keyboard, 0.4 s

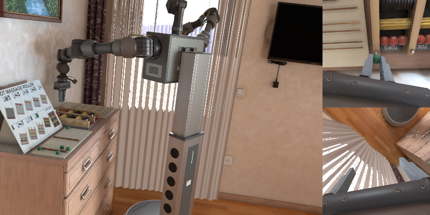R 154 253 2378, 0 100 0, -64 0 -77, 110. L -597 496 1940, 0 100 1, -36 1 -93, 17. Base. Camera 601, 3 24 97, 99 -11 0

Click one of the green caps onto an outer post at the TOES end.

L> d1 f15 s1 x17
